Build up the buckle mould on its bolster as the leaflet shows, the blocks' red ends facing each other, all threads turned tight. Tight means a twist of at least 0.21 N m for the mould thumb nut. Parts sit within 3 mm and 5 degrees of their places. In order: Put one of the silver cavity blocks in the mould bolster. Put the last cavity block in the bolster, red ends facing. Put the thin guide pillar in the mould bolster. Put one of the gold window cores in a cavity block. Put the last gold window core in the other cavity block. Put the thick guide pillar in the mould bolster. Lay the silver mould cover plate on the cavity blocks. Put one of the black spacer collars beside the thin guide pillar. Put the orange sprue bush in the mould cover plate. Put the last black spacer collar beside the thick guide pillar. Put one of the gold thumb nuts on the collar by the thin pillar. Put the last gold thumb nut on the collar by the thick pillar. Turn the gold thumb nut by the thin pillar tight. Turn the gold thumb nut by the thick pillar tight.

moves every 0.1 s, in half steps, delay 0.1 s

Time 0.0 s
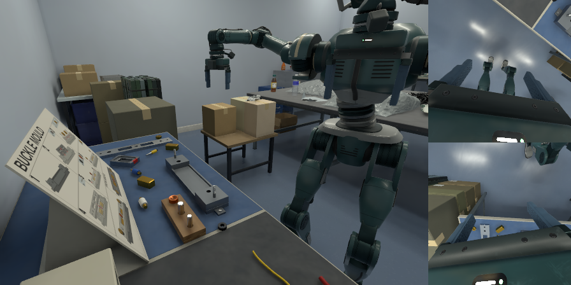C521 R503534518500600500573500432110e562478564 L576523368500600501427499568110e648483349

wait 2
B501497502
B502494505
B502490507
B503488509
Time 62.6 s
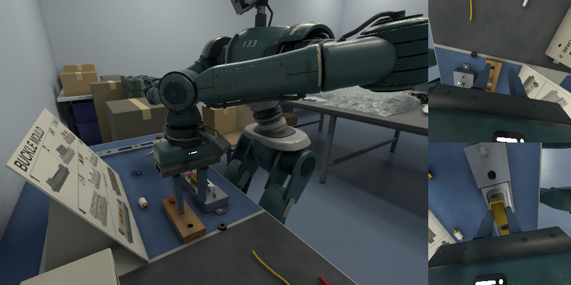C521 R474581418500600500587500550027e439532485 L487566341500600500413500450037e561500329

R496508502
R496516502
R496518502
R498516501
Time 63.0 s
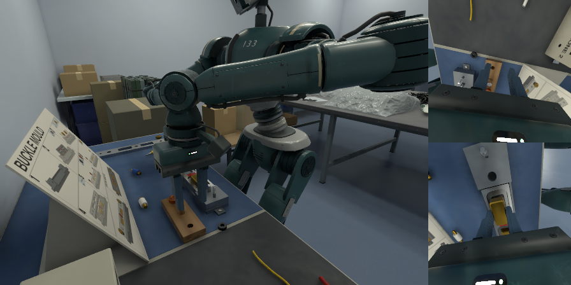C521 R473583419500600500587500550027e439533485 L487566341500600500413500450037e561500329

R500514500
R500512500
hold
hold
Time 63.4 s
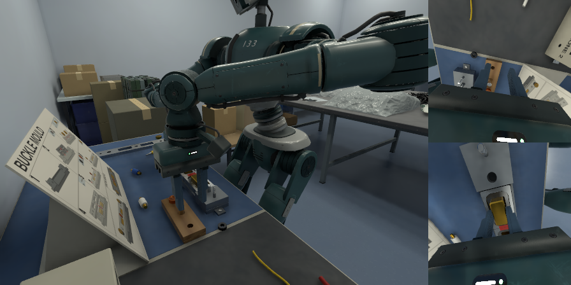C521 R473586419500600500587500550027e439535486 L487566341500600500413500450037e561500329

hold
R498508501
R498514501
R498516501
hold
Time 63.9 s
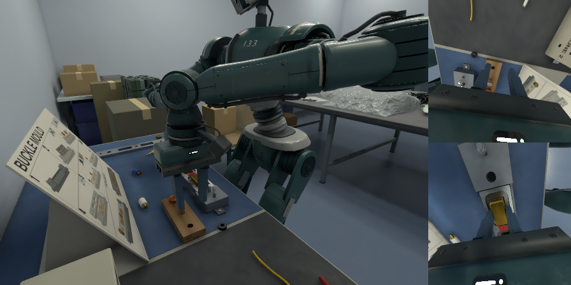C521 R473587419500600500587500550027e440535486 L488565341500600500413500450037e561500329

hold
hold
R498502501500502500510
R500500500
hold
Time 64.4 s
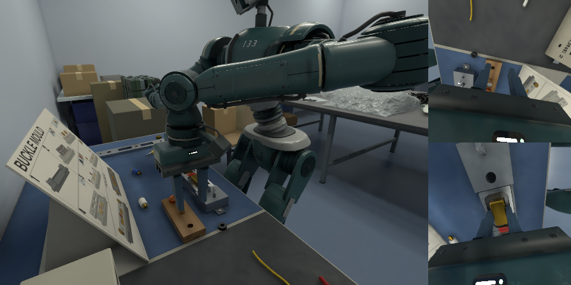C521 R473588419500600500587500550027e440536486 L487566341500600500413500450037e561500329

R500500500
hold
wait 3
R500478500 L486510529500512500500
R499456503 L471518562500524500500
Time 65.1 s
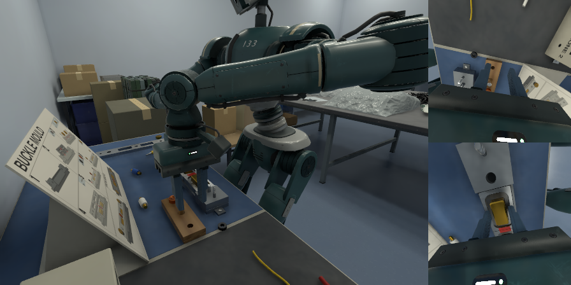C521 R473588419500600500587500549037e440536486 L487566341500600500413500451037e561500329

R494436511 L466520575500530500500
R490430528 L468520574500530500500e445500509
R479450559 L470520573500530500500
R466476585503498501500e476478588 L471518570500530500500
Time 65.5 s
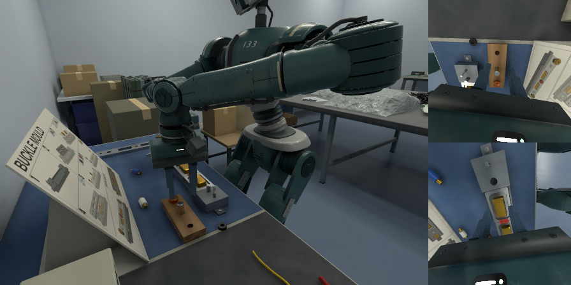C521 R472574423500600499587500549037e437531488 L480570357500600500404500471037e551501330

R460490598 L481512544500518500500
R461492600
R462492602
R460492603
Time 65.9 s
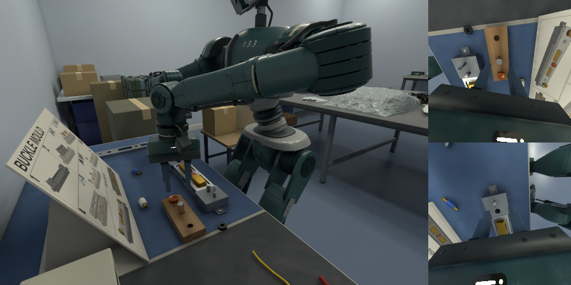C521 R463571444500600500587500550037e433527509 L477572365500600500402500482037e543501332

R459492601
R461492600
R463492600 L500500500
R463492600
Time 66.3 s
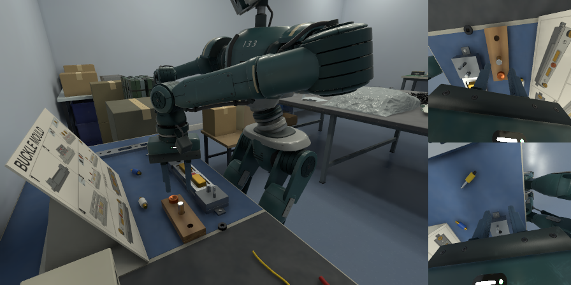C521 R455569466500600500587500550037e438521536 L477572365500600500402500482037e543501332

R461492600
R461490600
R461490600
R460492598
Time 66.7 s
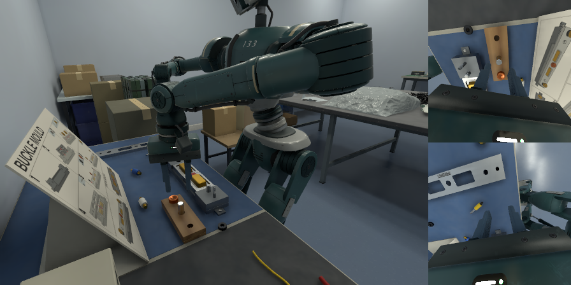C521 R447567488500600500587500550037e453510560 L477572365500600500402500482037e543501332

R460492598
R465490592
R478494557
R491498521
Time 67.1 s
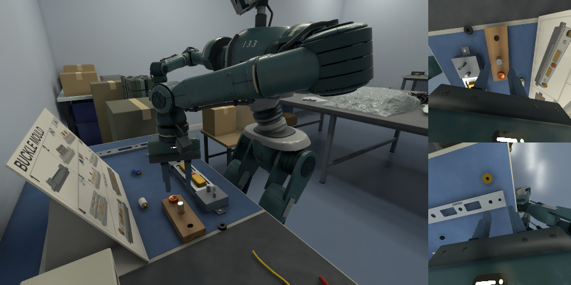C521 R439565509500600500587500549037e471499574 L477572365500600500402500482037e543501332

hold
hold
L501528502
L500556504
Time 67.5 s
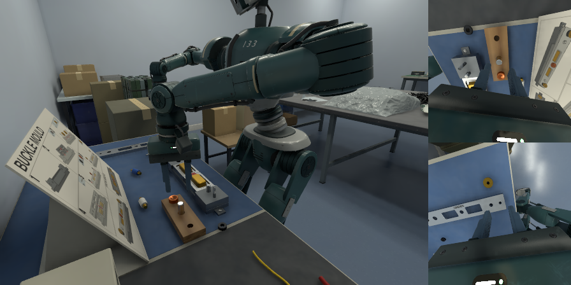C521 R438565509500600500587500550037e473498575 L477573365500600500402500482037e543501332

L501562502
L500552500
L500538500
L501524502
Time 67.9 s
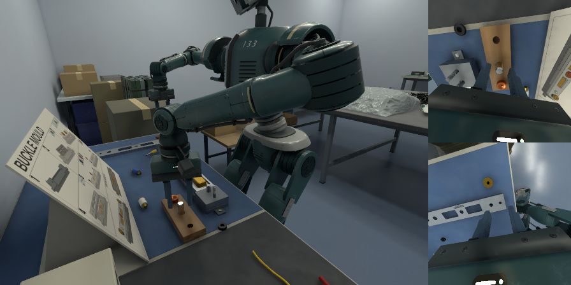C521 R438565509500600500587500550037e472498575 L477585365500600500402500482037e541507333

L500510500
L500502500
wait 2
L500500500500502500463
hold
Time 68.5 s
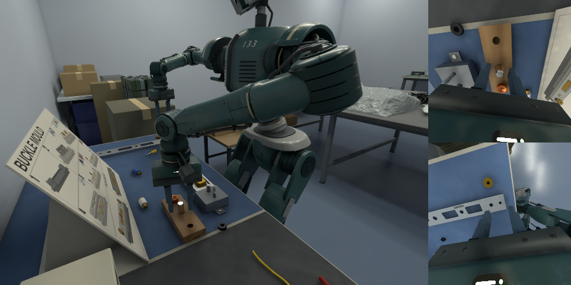C521 R438565509500600500587500549037e472498575 L477587366500600500402500482037e541508333

hold
hold
hold
hold
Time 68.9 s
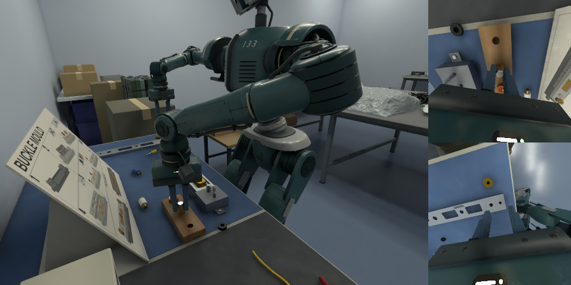C521 R438565509500600500587500549037e472498575 L477587366500600500402500483016e541508333

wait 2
L500494500
L500488500
L500478500
L500472500
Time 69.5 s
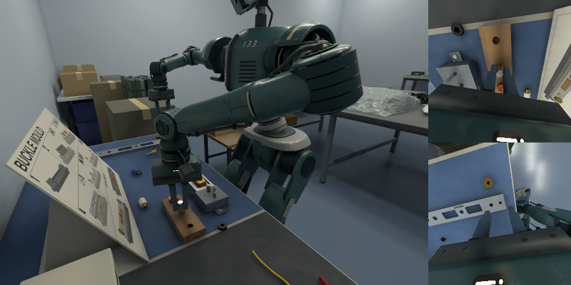C521 R438565509500600500587500549037e472498575 L477586366500600500402500483015e541508333

L500462500
L500454504
L495450526500510500500
L491456551500520500500
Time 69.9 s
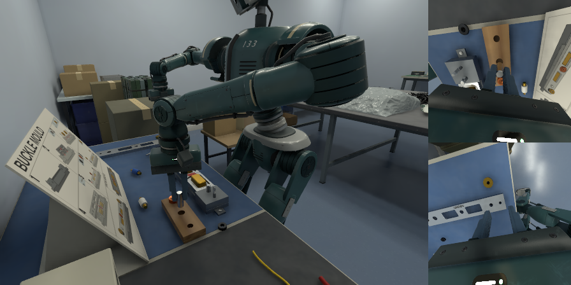C521 R438565509500600500587500549037e472498575 L477578366500600500402500483015e542504333

L485472580500526500500
L482488598500528500500
L481496605501526497500e424494536
L481498605502526499500
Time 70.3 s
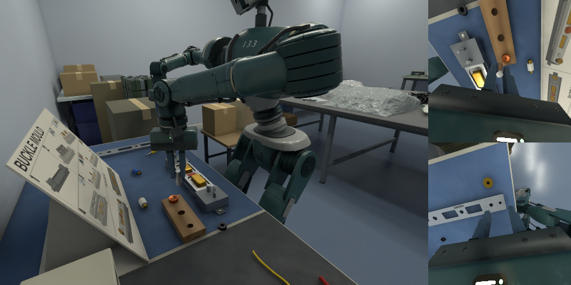C521 R438565509500600500587500549037e472498575 L475572382500600500400500500015e533502336

L481498605500526500500
L483498606500526500500
L481496605500526500500
L481498605501526502500
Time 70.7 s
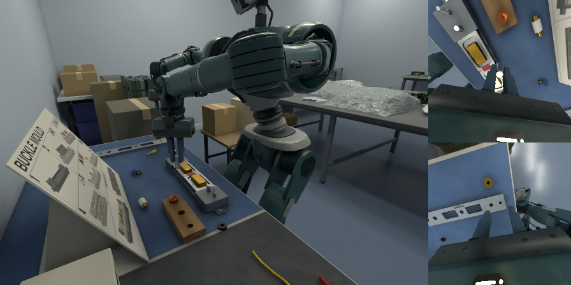C521 R438565509500600500587500549037e472497575 L471571405500600500402501520015e516502346

L481498605503526501500
L482502603502526499500
L486526577500526500500
L492548549501526502500
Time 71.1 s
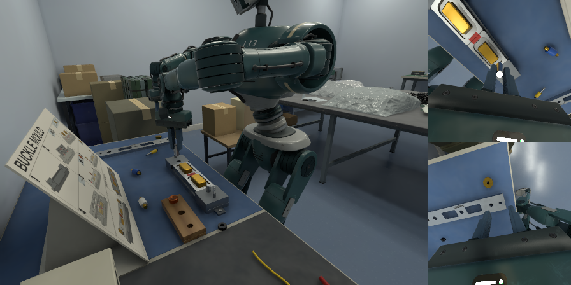C521 R438565509500600500587500549037e472497575 L467571427501600500408501539015e502504362

L498538520501516502500
hold
hold
L500500500
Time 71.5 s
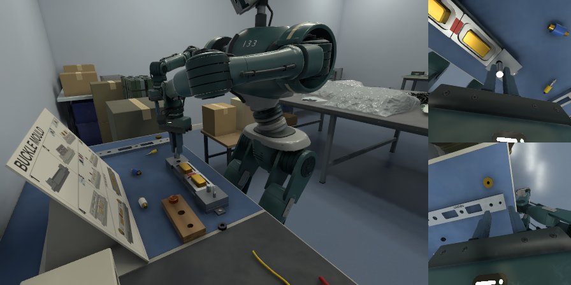C521 R438565509500600500587500550037e472497575 L466578434500600500413500550015e498508367

L500502500
L501508502
L503512503
L503514503
L501514502
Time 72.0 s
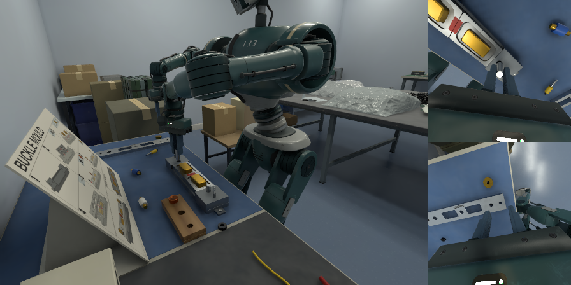C521 R438565509500600500587500549037e472497575 L466580434500600500413500550015e498508368

L500512500
L499510498
hold
L500502500
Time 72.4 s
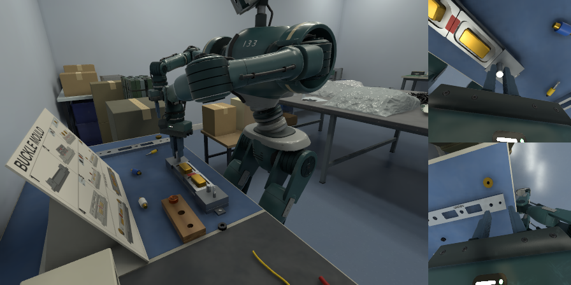C521 R438565509500600500587500549037e472497575 L466582434500600500413500550015e498510368

hold
hold
L500508500
L500516500
L500520500
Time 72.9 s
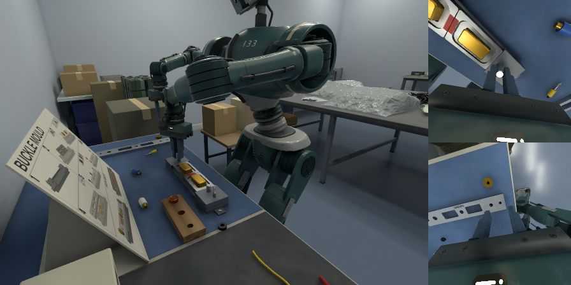C521 R438565509500600500587500549037e472497575 L466584434500600500413500549015e498510368

L500518500
L500510500
L500504500
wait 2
L500502500500500500510
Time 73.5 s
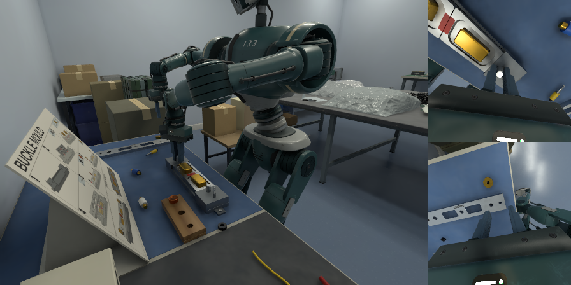C521 R438565509500600500587500549037e472497575 L466586434500600500413500549015e498512369

L500500500500500500507
hold
hold
hold
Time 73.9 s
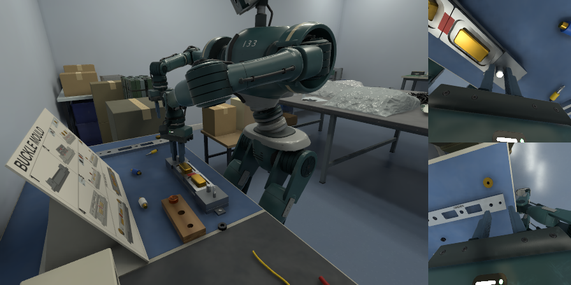C521 R438565509500600500587500549037e472497575 L466586434500600500413500550022e498512369

hold
hold
R490502491500484500500 L500478500
R480504482500468500540 L501454497
R476504478500462500540 L502436488
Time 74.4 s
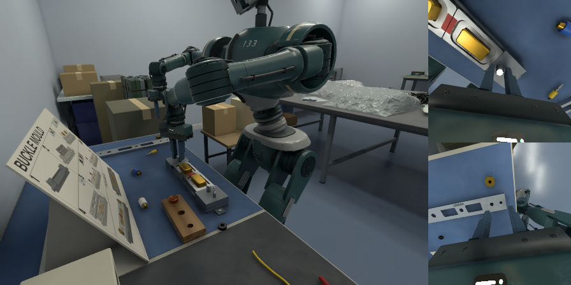C521 R437566508500600500583500556038e471498575 L466583434500600500413500550022e498511368

R475504480500462500539 L506432474
R475504480500462500500 L513450443e533460448
R476504478500462500500 L521476414
R476502478500462500500 L525492399
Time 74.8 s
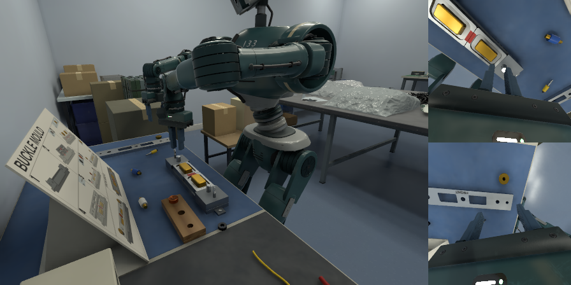C521 R431567504500600500563500577074e465502571 L468571425499600500413499550022e502503362

R476502478498462501500 L526494394
R475504480498462501500 L524494395
R475504480500462500500 L525492397499500498500
R476504478500462500500 L525492399
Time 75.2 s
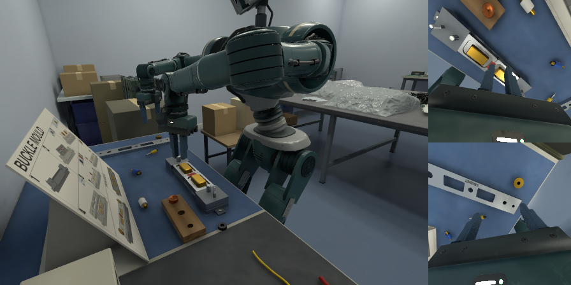C521 R426567499500600500538500592082e460506567 L473570402499600500413499550022e517501345

R476504478500462500500 L525494397
R476504479501462502500e477504481 L525494397
R475504480499462503500e482504482 L525492397
R475502480498462501500e481508480 L525492397
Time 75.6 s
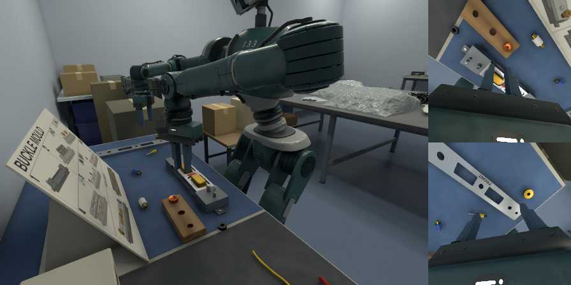C521 R421568494500600500510500600082e454508562 L479568380500600500413500550022e535500335

R476506479500462500500 L525494397
R475504480500464500500 L525494397
R476504479500464500500 L524492395
R476504478500462500500 L525492397499500498500
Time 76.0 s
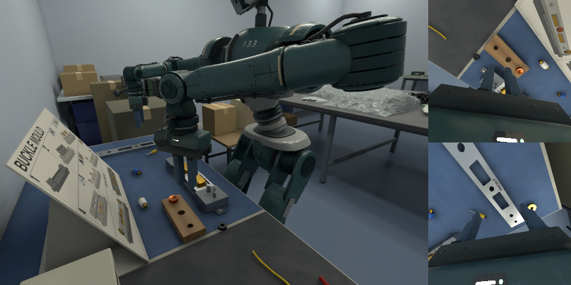C521 R415569490500600500482500598082e450511558 L484566357499600500413499550022e552499330

R476504478500462500500 L523494404e546492496
R475504480498462501500 L512496441500500500500e525496498
R477504481498464501500 L505498481e511498500
R487502488500478500500
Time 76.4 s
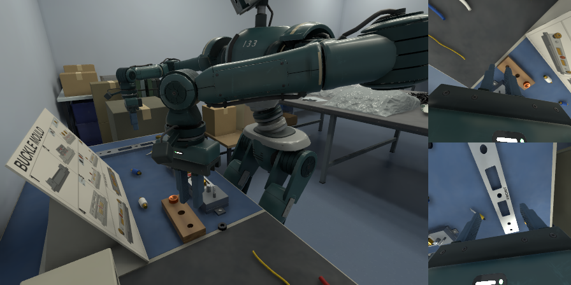C521 R410570485500600500454500589082e446513552 L487565341500600501413499550022e561499329

L498500501
hold
R500500500
R500506500
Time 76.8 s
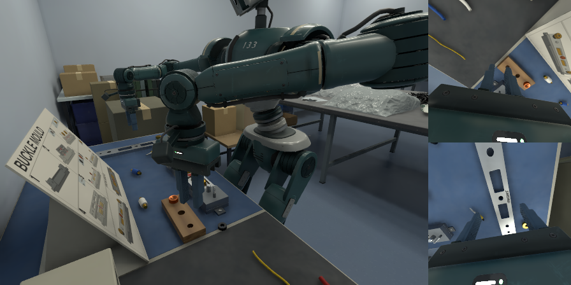C521 R409570484500600500449500586082e444514550 L487565341500600500413500550022e561499329

R500532500
R499562503
R499576503e500512496
R499576503e500512494
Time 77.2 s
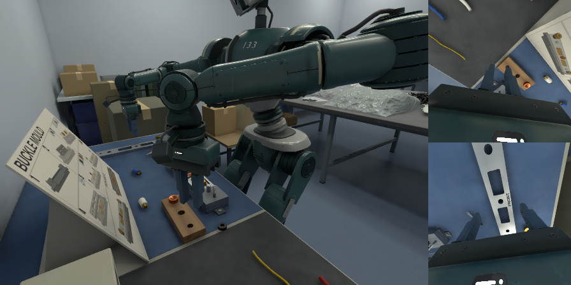C521 R409579485501600500449500586082e445516550 L487565341500600500413500550022e561499329

R501570502e502520495
R500560500498502501500e501524493
R499540498e500514496
R500524500
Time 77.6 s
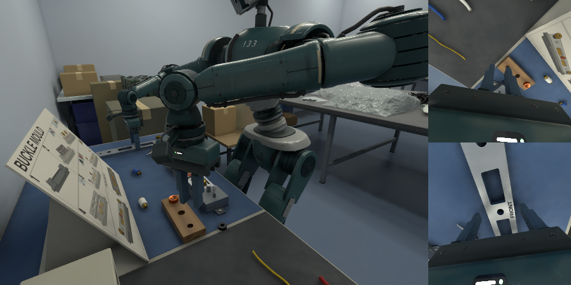C521 R409593485500600500449501586082e445520549 L487566341500600500413500550022e561498329

R500510500
hold
hold
R500500500500500500460
R500500500500500500460
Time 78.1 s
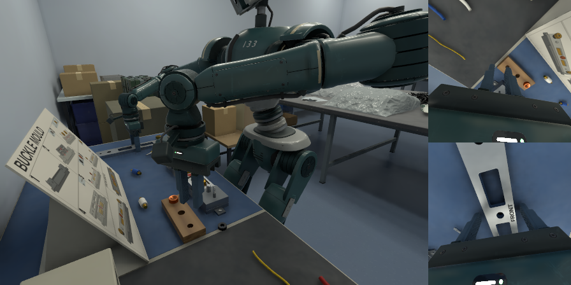C521 R409595485500600499449501586082e445521548 L487565341500600500413500550022e561498329

R500500500500500500460
R500500500500500500460
R500500500500500500460
R502500499500500500490
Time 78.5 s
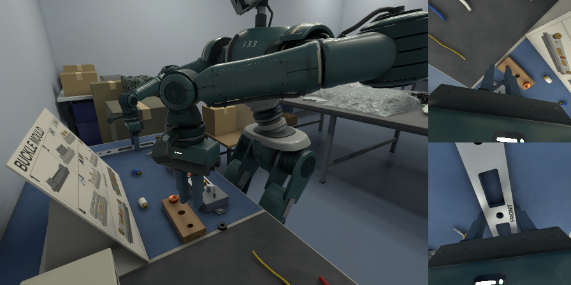C521 R408595485500600500449500586058e445521548 L487565341500600500413500550022e561498329

R502500499500500500490
R502500499500500500490
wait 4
R502478499
R502454499500502500500
R497424499501516502500
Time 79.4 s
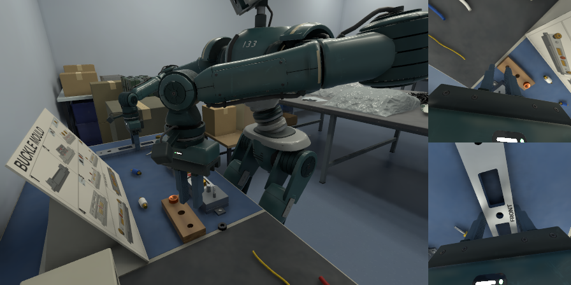C521 R409593485500600500449500586058e445520549 L487566341500600500413500550022e561498329

R499406498501530502500
R505408491500536500500
R513422484500536500500
R523444467500538500500
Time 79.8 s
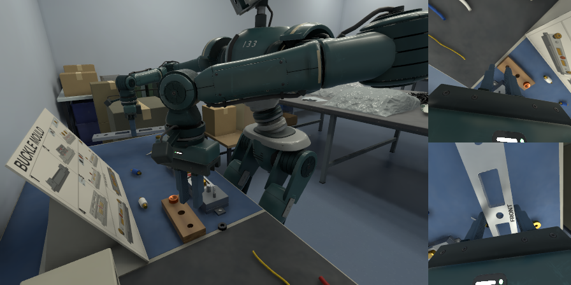C521 R409575484500600500470500595058e445516550 L487565341500600500413500550022e561498329

R535466449500538500500
R546484433500536500500
R552496427500536500500e474510452
R553500424500536500500
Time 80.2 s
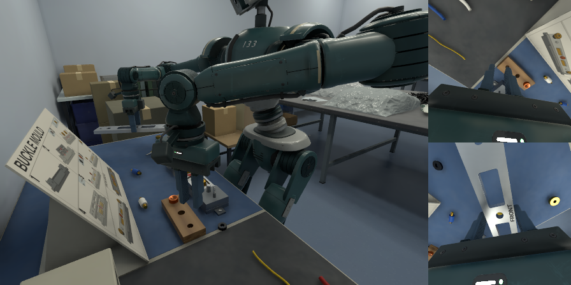C521 R418569472499600500499500600058e441516545 L487565341500600500413500550022e561498329

R555500423499536498500
R557500423499536498500
R555500423500536500500
R554500421500536500500
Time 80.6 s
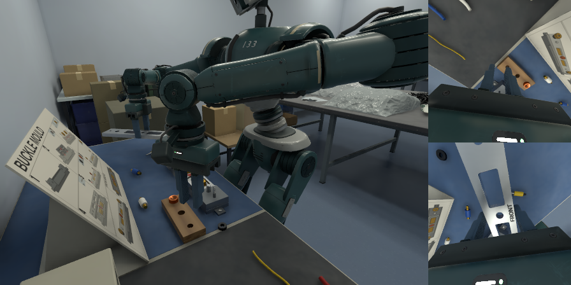C521 R429570455499600500527500596058e436520532 L487565341500600500413500550022e561498329

R554500421499536498500
R555500423499538498500
R555500423499538498500
R555500423500536500500
